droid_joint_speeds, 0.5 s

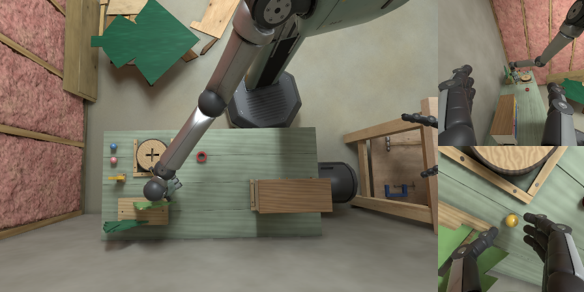R joints 24 27 45 50 -11 -85 -151, 448 -680 71, 1 0 -100, -36 93 0, 44, tips 0 -32 145, 23 30 147, 0 30 147, -23 30 147. L joints 44 42 -24 105 -65 39 127, 497 53 558, -13 -99 -7, -94 14 -32, 126, tips 0 76 145, 23 -74 147, 0 -74 147, -23 -74 147. Torso joints 936. Base. Camera 441 -456 1190, -10 3 -99, 25 97 0

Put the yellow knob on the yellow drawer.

[0.04, 0.06, -0.09, -0.31, 0.02, 0.25, 0.02, 0.80, 0.000, 0.021, -0.001, 0.000, -0.023, 0.000, 0.000, -0.022, 0.000, 0.000, -0.022, 0.000, 0.00, 0.00, 0.00, 0.00, 0.00, 0.00, 0.00, 0.00, 0.000, 0.000, 0.000, 0.000, 0.000, 0.000, 0.000, 0.000, 0.000, 0.000, 0.000, 0.000, 0.000, 0.000, 0.000, 0.000]
